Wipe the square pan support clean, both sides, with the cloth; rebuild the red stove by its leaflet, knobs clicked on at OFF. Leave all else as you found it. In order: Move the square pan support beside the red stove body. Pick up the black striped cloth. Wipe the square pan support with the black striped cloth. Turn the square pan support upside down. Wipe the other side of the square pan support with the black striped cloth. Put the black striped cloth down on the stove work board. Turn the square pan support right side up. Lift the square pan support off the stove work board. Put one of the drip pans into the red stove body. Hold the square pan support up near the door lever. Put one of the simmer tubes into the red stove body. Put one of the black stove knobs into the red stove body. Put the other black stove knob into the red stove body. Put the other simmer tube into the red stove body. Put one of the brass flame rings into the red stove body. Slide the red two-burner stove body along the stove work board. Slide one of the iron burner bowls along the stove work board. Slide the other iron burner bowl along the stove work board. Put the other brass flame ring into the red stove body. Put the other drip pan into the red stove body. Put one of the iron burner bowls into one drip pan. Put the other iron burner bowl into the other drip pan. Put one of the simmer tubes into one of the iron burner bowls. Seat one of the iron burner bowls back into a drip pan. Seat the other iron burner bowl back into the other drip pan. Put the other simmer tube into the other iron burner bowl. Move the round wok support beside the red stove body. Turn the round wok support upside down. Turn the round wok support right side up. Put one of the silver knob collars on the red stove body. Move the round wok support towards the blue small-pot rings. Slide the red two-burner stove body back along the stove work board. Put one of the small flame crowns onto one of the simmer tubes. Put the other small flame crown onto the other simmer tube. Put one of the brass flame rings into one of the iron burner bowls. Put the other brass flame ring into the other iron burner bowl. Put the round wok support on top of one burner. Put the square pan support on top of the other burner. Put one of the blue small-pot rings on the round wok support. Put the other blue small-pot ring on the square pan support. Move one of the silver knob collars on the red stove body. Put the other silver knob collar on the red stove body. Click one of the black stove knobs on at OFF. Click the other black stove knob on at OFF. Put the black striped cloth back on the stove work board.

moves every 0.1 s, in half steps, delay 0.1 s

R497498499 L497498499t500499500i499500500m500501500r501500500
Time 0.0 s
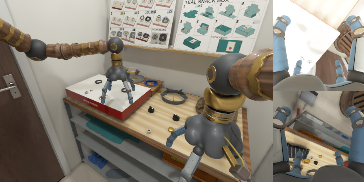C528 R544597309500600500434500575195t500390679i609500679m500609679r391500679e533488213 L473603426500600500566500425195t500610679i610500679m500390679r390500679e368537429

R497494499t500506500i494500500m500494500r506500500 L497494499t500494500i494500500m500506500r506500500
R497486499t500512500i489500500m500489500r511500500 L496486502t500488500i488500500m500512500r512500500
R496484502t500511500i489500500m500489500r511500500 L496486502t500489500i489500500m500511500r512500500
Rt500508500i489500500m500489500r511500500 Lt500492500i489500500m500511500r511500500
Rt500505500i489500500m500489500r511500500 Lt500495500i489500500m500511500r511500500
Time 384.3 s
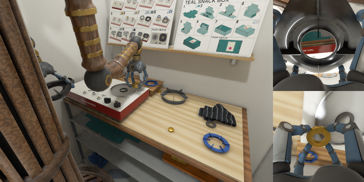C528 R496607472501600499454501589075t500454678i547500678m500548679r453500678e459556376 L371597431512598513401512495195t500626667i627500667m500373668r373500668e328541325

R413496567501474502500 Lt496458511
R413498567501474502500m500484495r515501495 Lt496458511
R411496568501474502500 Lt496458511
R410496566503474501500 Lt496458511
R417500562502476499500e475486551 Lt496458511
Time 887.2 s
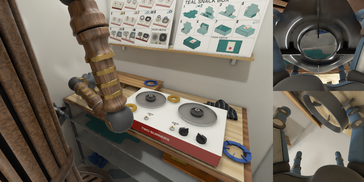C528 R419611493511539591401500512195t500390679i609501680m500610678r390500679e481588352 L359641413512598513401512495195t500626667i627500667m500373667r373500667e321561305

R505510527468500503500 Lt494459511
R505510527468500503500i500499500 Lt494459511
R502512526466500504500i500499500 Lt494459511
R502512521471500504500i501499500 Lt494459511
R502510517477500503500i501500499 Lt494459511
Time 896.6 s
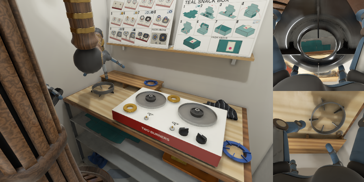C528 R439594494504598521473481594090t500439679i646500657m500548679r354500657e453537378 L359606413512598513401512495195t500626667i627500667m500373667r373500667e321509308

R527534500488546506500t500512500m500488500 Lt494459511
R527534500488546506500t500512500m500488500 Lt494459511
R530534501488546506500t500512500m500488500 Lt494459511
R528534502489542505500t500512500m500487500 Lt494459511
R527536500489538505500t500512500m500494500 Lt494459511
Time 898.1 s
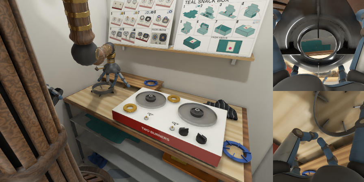C528 R451619495501600500542500591002t500486674i642500661m500507672r360500663e446534392 L359607413512598513401513495195t500626667i627500667m500373667r373500667e321509308

Rt500498502i504500496m500507503r495500496 Lt494459511
Ri505500496r495500496 Lt494459511
Ri509500492r495500496 Lt494459511r563500512
Ri505500496r496500496 Lt494459511
Ri502500498r498500498 Lt494459511
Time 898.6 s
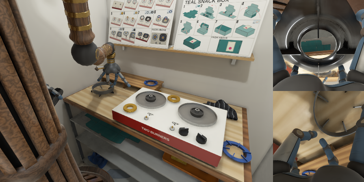C528 R451619495501600500542500591018t500481679i644500659m500518678r356500659e446534392 L359607413512598513401513495195t500626667i627500667m500373667r373500667e321509308

R499502498 Lt494459511
R500508500501500502500i501500499r496500496 Lt494459511
R502518499 Lt494459511
R502528499502502504500 Lt494459511
R502532499 Lt494459511
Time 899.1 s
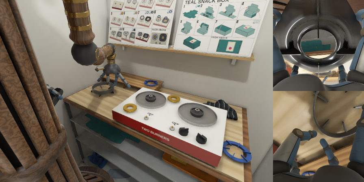C528 R451621495500600500542500591020t500480679i644500659m500519678r356500660e446533392 L359607413512598513401513495195t500626667i627500667m500373668r373500667e321509308

R502532499502500504500 Lt494459511r563499512
R501532497502500504500 Lt494459511
R501530497502500504500 Lt494459511
R499528498502500504500 Lt494459511
R499526498 Lt494459511
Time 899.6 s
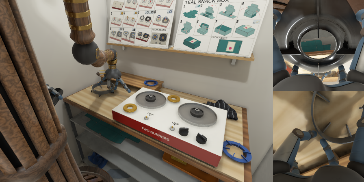C528 R452630495496600501543501590020t500480679i645500659m500520678r356500660e446533394 L359607413512598513401513495195t500626667i627500667m500373667r373500667e321509308

R497520499503500501500 Lt494459511
R496512500 Lt494459511
R494506501 Lt494459511
R494502501 Lt494459511
Lt494459511
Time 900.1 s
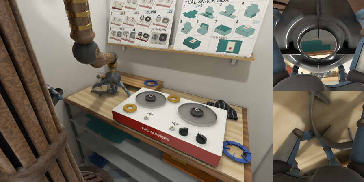C528 R450635496495600502543500590019t500480679i645500659m500520678r356500660e445533395 L359607413512598513401513495195t500626667i627500667m500373667r373500667e321509308

Lt494459511
Rt500502500i501500499m500498500r498500498 Lt494459511
Rt500505500m500496500 Lt494459511
Lt494459511
Rt500505500i502500498m500496500r497500497 Lt494459511
Rt500505500m500496500 Lt494459511
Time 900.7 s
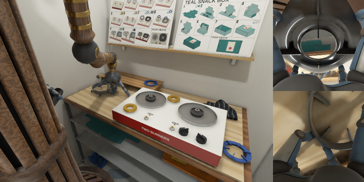C528 R450635496495600502543500590012t500485679i644500660m500517679r357500661e445533396 L359607413512598513401513495195t500626667i627500667m500373667r373500667e321509308

Rm500496500 Lt494459511
Rt500505500m500495500 Lt494459511
Rt500505500m500495500 Lt494459511i433500513
Rm500495500 Lt494459511
Rt500504498m500494497 Lt494459511
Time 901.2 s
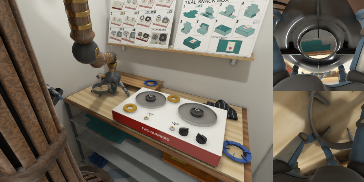C528 R450635496495600502543500590001t500491680i643500660m500512679r358500661e445533396 L359606413512598513401513495195t500626667i627500667m500373667r373500667e321509308

Rt500510493i499500500m500485490r499500499 Lt494459511
Rt500517488i495500504m500476483r503500503 Lt494459511
Rt500518488i493500506m500474482r506500505 Lt494459511
Ri494500505r507500506 Lt494459511
Ri495500503r507500505 Lt494459511
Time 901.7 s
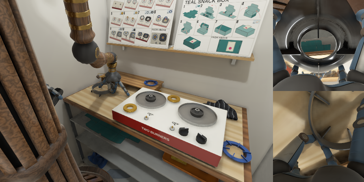C528 R450635496495600502543500590000t500493678i636500666m500510678r361500664e445533396 L359607413512598513401513495195t500626667i627500667m500373668r373500667e321509308

Ri495500503r506500504 Lt494459511
Rr506500504 Lt494459511
Ri502500499r506500504 Lt494459511
Lt494459511
Lt494459511
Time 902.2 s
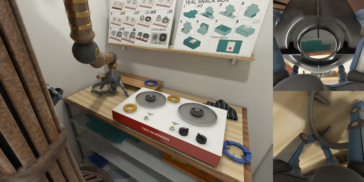C528 R450635496495600502543500590000t500493678i625500674m500510678r372500671e445533396 L359606413512598513401513495195t500626667i627500667m500373668r373500667e321509308

R500496500501500502500 Lt494459511
R500492500 Lt494459511
R500486500502500504500 Lt494459511
R498480501 Lt494459511
R496472500502500504500 Lt494459511
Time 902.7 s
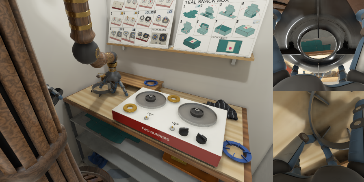C528 R450634496494600503543500590000t500493678i629500671m500510678r374500673e445533395 L359607413512598513401513495195t500626667i627500667m500373668r373500667e321509308

R495464503503498505500 Lt494459511
R494462501501498506500 Lt494459511
R492462502501500506500 Lt494459511
R490460503503500505500 Lt494459511
R488460504503500505500 Lt494459511
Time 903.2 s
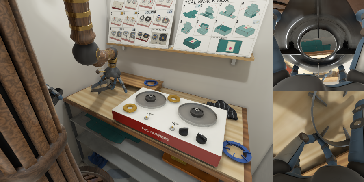C528 R448625497490599504542500591000t500493678i629500671m500510678r374500673e447533393 L359606413512598513401513495195t500626667i627500667m500373668r373500667e321509308

R487460505503500505500 Lt494459511
R485462506503500505500 Lt494459511
R485462506503500505500 Lt494459511
R483464506503500505500 Lt494459511
R481464507501500506500 Lt494459511
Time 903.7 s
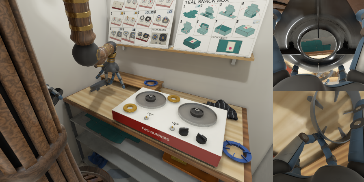C528 R444615499486599507542500591000t500493678i629500671m499510678r374500673e447534391 L359607413512598513401513495195t500626667i627500667m500373668r373500667e321509308

R480464508501500506500 Lt494459511
R478466509503500505500 Lt494459511
R476468510503500505500 Lt494459511
R474470511 Lt494459511
R473470509503500505500 Lt494459511
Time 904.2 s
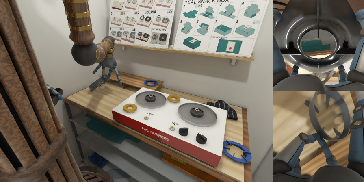C528 R438606502481598509542500591000t500493678i629500671m499510678r374500673e446534392 L359607413512598513401513495195t500626667i627500667m500373668r373500667e321509308

R472472512503500505500 Lt494459511
R472474512503500505500 Lt494459511
R470474511503500505500m502475482r501500500 Lt494459511
R473474509e483496511 Lt494459511
R476472510502500504500r502500501 Lt494459511
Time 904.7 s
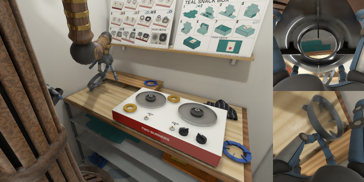C528 R430599505478597510542500591000t500493678i629500671m499510678r375500673e444533394 L359607413512598513401513495195t500626667i627500667m500373668r373500667e321509308

R480470508r504500502 Lt494459511
R487468505 Lt494459511
R494468501 Lt494459511
R503470496r503500501 Lt494459511
R509472495 Lt494459511
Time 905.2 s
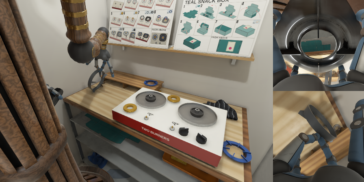C528 R426592508477597511542500591000t500493678i629500671m500509678r379500675e441532396 L359607413512598513401513495195t500626667i627500667m500373668r373500667e321509308

R517478489498500501500r503500501 Lt494459511
R525484487499500498500r504500501 Lt494459511i433499513
R532492484498500496500 Lt494459511
R537494481497500495500 Lt494459511
R539494480497500495500 Lt494459511
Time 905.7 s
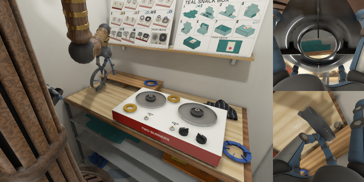C528 R431588505479597510542500591000t500492678i629500671m500509678r385500677e442532395 L359607413512598513401513495195t500626667i627500667m500373667r373500667e321509308

R539496480497500495500 Lt494459511
R539498480497500495500 Lt494459511
R539496480496500493500 Lt494459511
R537496481495500491500 Lt494459511
R534496483495500489500 Lt494459511
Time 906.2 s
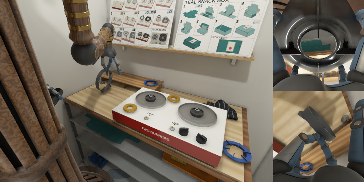C528 R442587500484599507542500591000t500493678i629500671m500509678r385500677e445533393 L359607413512598513401513495195t500626667i627500667m500373667r373500667e321509308

R531496482493500486500 Lt494459511
R528496484493500481500 Lt494459511
R527496486492500480500 Lt494459511
R527496486489500479500 Lt494459511m501564513
R527498486488500477500 Lt494459511
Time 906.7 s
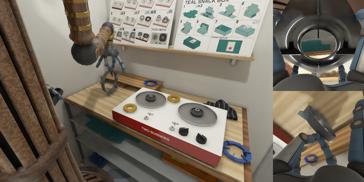C528 R450587496499600500542500591000t500493678i629500671m500509678r385500677e445533393 L359607413512598513401512495195t500626667i627500667m500373667r373500667e321509308

R526498485490500476500 Lt494459511
R524496485491500478500 Lt494459511
R520496487491500482500 Lt494459511
R513496491494500488500 Lt494459511
R509496495498500492500 Lt494459511
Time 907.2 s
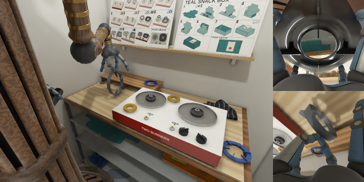C528 R458588492519598490543501591000t500493678i629500671m500509678r385500677e443532396 L359607413512598513401512495195t500626667i627500667m500373667r373500667e321509308

Lt494459511
R501498497 Lt494459511
Lt494459511
Lt494459511
Lt494459511
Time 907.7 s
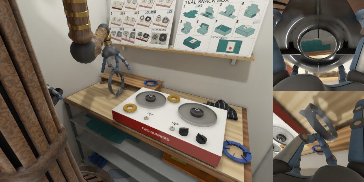C528 R459588492522597489543500590000t500493678i629500671m500509678r385500677e443532396 L359607413512598513401513495195t500626667i627500667m500373667r373500667e321509308

R503496496 Lt494459511
R504496495 Lt494459511
R510498493501500502500 Lt494459511
R514498493502500504500 Lt494459511
R516496492502500504500 Lt494459511
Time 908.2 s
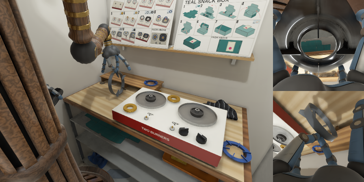C528 R460588491522597490542500591000t500493678i629500671m500509678r385500677e444533395 L359607413512598513401513495195t500626667i627500667m500373667r373500667e321509308

R516496492502500504500 Lt494459511
R518498491502500504500 Lt494459511i433500513
R516498492 Lt494459511
R511498495501500502500 Lt494459511r564499512
R507496496501500502500 Lt494459511
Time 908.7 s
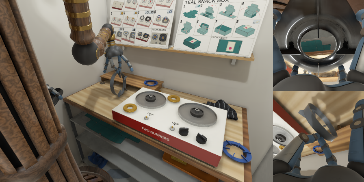C528 R465588490519598491542500591000t500493678i629500671m500509678r385500677e446533393 L359607413512598513401513495195t500626667i627500667m500373667r373500667e321509308

R503498496 Lt494459511
Lt494459511
R499502498 Lt494459511i433499513
R499502498 Lt494459511r563499512
R499502498 Lt494459511
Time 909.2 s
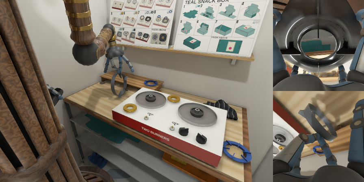C528 R465589490518598491542500591000t500493678i629500671m500509678r385500677e446534393 L359607413512598513401513495195t500626667i627500667m500373667r373500667e321509308

Lt494459511
R497500499 Lt494459511r564499512
R496500500 Lt494459511
R490500503 Lt494459511
R485502506 Lt494459511r563499512
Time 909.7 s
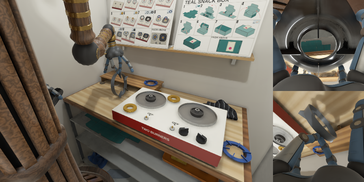C528 R465589490518598491542500591000t500493678i629500671m500509678r385500677e446533393 L359607413512598513401513495195t500626667i627500667m500373667r373500667e321509308

R481502507 Lt494459511
R480502506 Lt494459511m500564513
R477504507 Lt494459511r564499512
R472506512 Lt494459511
R469508514e480494514 Lt494459511r563499512
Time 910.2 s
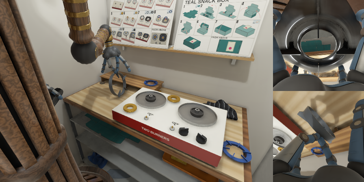C528 R459590493519598491542500591000t500493678i629500671m499509678r385500677e444533395 L359607413512598513401513495195t500626667i627500667m500373667r373500667e321509308

R467510515 Lt494459511
R466512513 Lt494459511
R470514511 Lt494459511
R470518511 Lt494459511
R471520510502500504500 Lt494459511
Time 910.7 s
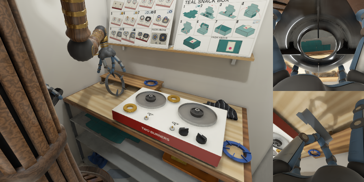C528 R449592497519598491542500591000t500493678i629500671m499509678r385500677e439531399 L358607413512598513401513495195t500626667i627500667m500373667r373500667e321509308

R471522510503500505500 Lt494459511
R473524509503500505500 Lt494459511
R475524508501500506500 Lt494459511
R477526507502500508500 Lt494459511
R476526510504500507500 Lt494459511
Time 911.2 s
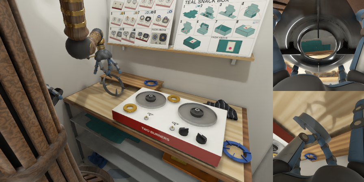C528 R441597501516598492542501591000t500493678i629500671m499509678r385500677e436529403 L358607413512598513401513495195t500626667i627500667m500373667r373500667e321509308

R476524510504500507500 Lt494459511
R475522508504500507500 Lt494459511
R477524507504500507500 Lt494459511
R477526507504500507500 Lt494459511
R478526509505500506500 Lt494459511
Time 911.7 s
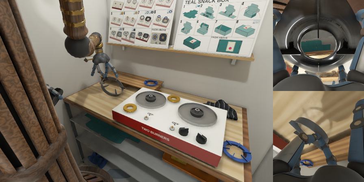C528 R434604504511599494542501591000t500493678i629500671m500509678r385500677e435528405 L359606413512598513401513495195t500626667i627500667m500373667r373500667e321509308

R480526508505500506500 Lt494459511
R481528507504500507500 Lt494459511
R483530506504500507500 Lt494459511
R483530506504500507500 Lt494459511
R485530506504500507500 Lt494459511
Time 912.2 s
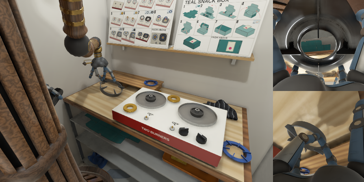C528 R428612507506600497542501591000t500493678i629500671m500509678r385500677e434527407 L359607413512598513401513495195t500626667i627500667m500373667r373500667e321509308

R487530505 Lt494459511
R487532505503500505500m501476484 Lt494459511
R487532505 Lt494459511
R490530503505500504500 Lt494459511r563500512
R492528502 Lt494459511
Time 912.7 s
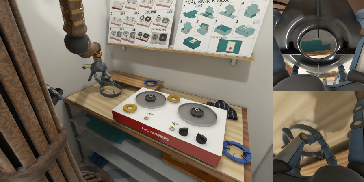C528 R423621509502600498542501591000t500493678i629500671m500510678r385500677e433526410 L359607413512598513401513495195t500626667i627500667m500373667r373500667e321509308

R494524501502500504500 Lt494459511
R496520500 Lt494459511
R498518501502500504500 Lt494459511
R498516501 Lt494459511
R498510501 Lt494459511
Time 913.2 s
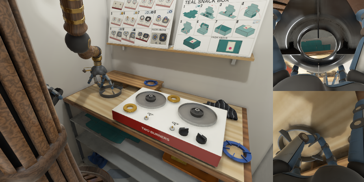C528 R422628510500600499542501591000t500493678i629500671m500510678r385500677e432525412 L359607413512598513401513495195t500626667i627500667m500373667r373500667e321509308

R499506498 Lt494459511
Lt494459511
Lt494459511r563499512
Lt494459511
Lt494459511
Rt499521486m501469478r498500500 Lt494459511
Rt499532475i502500499m501455460r496500499 Lt494459511
R502504495t499536469i501500499m501450451r498500500 Lt494459511
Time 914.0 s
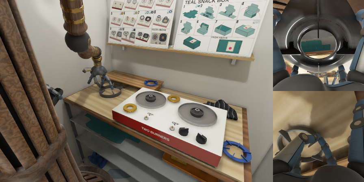C528 R421628510499600499542501591000t500493678i629500671m500510678r384500677e432524413 L359607413512598513401513495195t500626667i627500667m500373667r373500667e321509308

R502502495t499536469m501450450r501500500 Lt494459511
Rt500528478m501459465 Lt494459511
R501500497t500510494m500484491r500500499 Lt494459511
Rt500499500m500501500r498500499 Lt494459511
Rt500499500m500501500r498500500 Lt494459511
Rt500499499m500502499 Lt494459511
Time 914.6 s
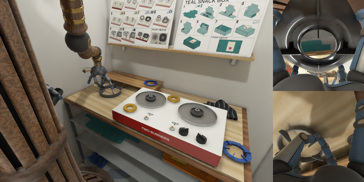C528 R421628511499600500542501591000t500492678i630500670m500511679r382500676e432524413 L359607413512598513401513495195t500626667i627500667m500373667r373500667e321509308

Rt500498499m500502499 Lt494459511
Rt500493500i503500498m500505500r496500498 Lt494459511
Rt500489500i509500493m500509500r485500491 Lt494459511
Rt500492501i512500491m500507501r483500490 Lt494459511
Ri511500491m500503501r484500489 Lt494459511
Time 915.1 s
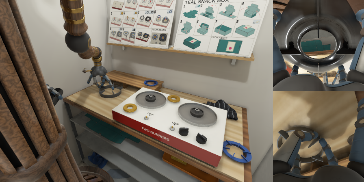C528 R421629510499600500542501591016t500483678i635500667m500518678r373500671e432524413 L359607413512598513401513495195t500626667i627500667m500373667r373500667e321509308

R503498496t500499501i508500494r487500490 Lt494459511
R503492496i505500496r490500492 Lt494459511
R504486495 Lt494459511
R509476495r497500497 Lt494459511
R512468494500496500500e499506485 Lt494459511
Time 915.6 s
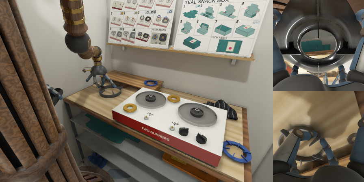C528 R422627510499600500542501591020t500480679i646500658m500520679r355500658e433525411 L359607413512598513401513495195t500626667i627500667m500373667r373500667e321509308

R515458490500490500500r499500499e501508479 Lt494459511
R519452488500482500500 Lt494459511
R523448488500474500500i501500499r497500497 Lt494459511
R522448486500468500500r496500496 Lt494459511
R520452487500468500500 Lt494459511
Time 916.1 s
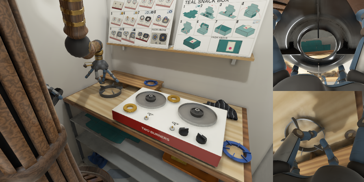C528 R427615507499600500527500596019t500480679i645500658m500519679r357500661e435528405 L359607413512598513401513495195t500626667i627500667m500373667r373500667e321509308

R519460488500472500500 Lt494459511
R514472493500480500500 Lt494459511
R509482495497488499500 Lt494459511
R504490495497494499500 Lt494459511
Lt494459511
